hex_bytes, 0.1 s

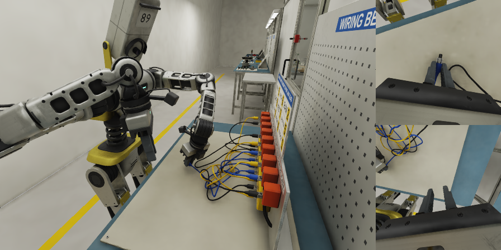R -92 268 463, 19 98 2, 13 -1 -99, 24. L 6 492 771, -26 91 33, 78 0 62, 14. Base. Camera 530, 0 38 92, 100 0 0

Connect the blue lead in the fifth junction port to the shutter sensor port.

800800800800800800C7C8708576DE7CE7F7862FFF800800800
